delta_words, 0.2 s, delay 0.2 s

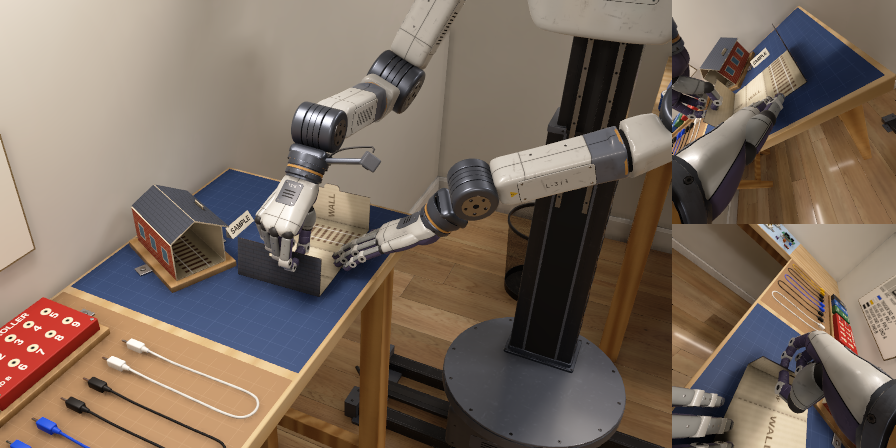R -72 637 860, -2 100 -3, -50 -4 -87, 0, tips 18 40 105, 22 53 107, 6 45 63, -10 43 56, -22 42 51. L 101 698 915, -2 100 -1, 95 2 -32, 31, tips 56 -104 74, 27 -145 95, 4 -155 100, -18 -145 97, -40 -123 85. Base. Camera 1533, 0 55 84, 100 1 0

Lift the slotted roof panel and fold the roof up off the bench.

R left 5 up 7 near 10 tipaway 7 tipright 4t500507496i499493496m500499500r500500500l501500501 L right 8 down 17 near 4 tipnear 1 tipright 6 close 15t500501501i500500500m498530524r500500500l500500501 B500500500
